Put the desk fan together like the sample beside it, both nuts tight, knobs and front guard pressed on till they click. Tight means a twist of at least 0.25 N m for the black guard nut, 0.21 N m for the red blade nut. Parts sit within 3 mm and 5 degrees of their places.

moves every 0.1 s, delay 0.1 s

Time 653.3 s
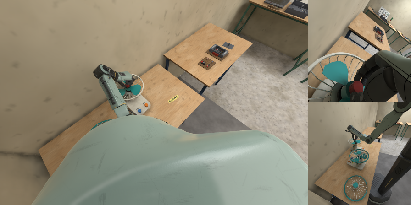C563 R447686387500600499582501557027t521532649i531578650m509577650r487552567e465648294

R500500500501489500500t500499500i500502500m500502500
R500501500500479500500t500497500i500504500m500504500
R500500500500468500500i500503499m500504499
R501500499500462501500t499499500i500501500m500503500r500499502
R500500499500461501500r500497507
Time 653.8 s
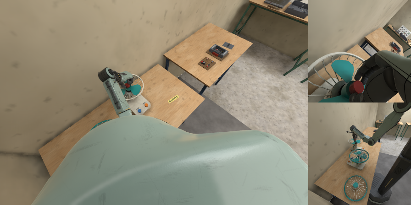C563 R447687387501600499553501585033t521529649i531582649m509581649r487552567e470653287

R500500500501463500500i500500501r500497508
R500500500501464501500r500498508
R500500500500465501500i500501500r500499506
R500499501500466501500
R501499500500467501500r500500502
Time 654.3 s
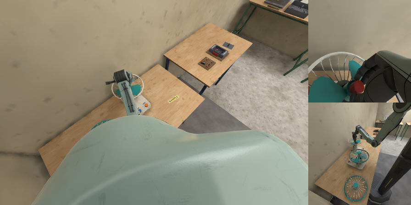C563 R447687387501600499486501599033t520530649i531582650m509582650r487548578e480657281

R501500500500467501500t499500500r500500501
R500500500500467501500
R500499501500466501500
R500499501500465501500
R500500501500464500500
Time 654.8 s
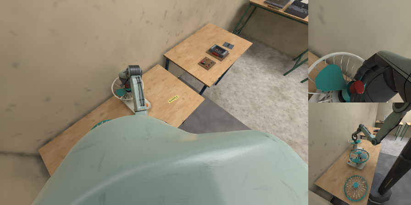C563 R447687387501600500429500571034t519530649i531583650m509582650r487548579e485655287

R500500500499463500500
R500500500499462500500
R501500500499462500500
R500499500499461500500
R500499500499461500500
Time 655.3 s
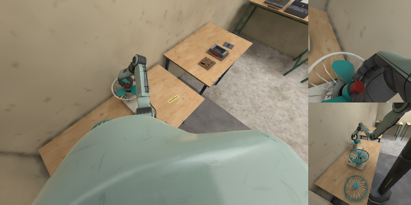C563 R447687387501600501400501506034t519530649i531583650m509582650r487548579e486646304

R500499500499463500500
R500499500499465500500
R499499500500478500500
R499499500500493500500
R500499500500499500500
